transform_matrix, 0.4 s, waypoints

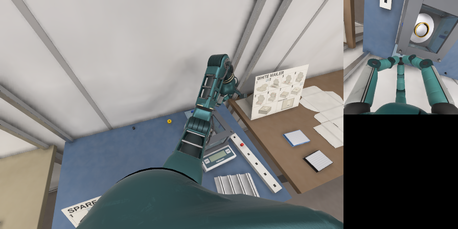R 470 -396 254, 1 1 -100, 16 99 1, 10, tips 0 -12 152, 11 6 152, -12 7 152. Base. Camera 100 -22 781, 56 -18 -81, -30 -95 0
matrix: -0.987 0.160 0.013 0.470 0.160 0.987 0.011 -0.396 -0.011 0.013 -1.000 0.254; gripper: 0.010; thumb: 0.000 -0.012 0.152; index: 0.011 0.006 0.152; middle: -0.012 0.007 0.152
base: 0.000 0.000 0.000

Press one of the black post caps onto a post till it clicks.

matrix: -0.987 0.160 0.009 0.468 0.160 0.987 0.005 -0.400 -0.008 0.006 -1.000 0.220; gripper: 0.000; thumb: -0.001 0.002 0.144; index: -0.008 -0.003 0.140; middle: 0.007 -0.006 0.138
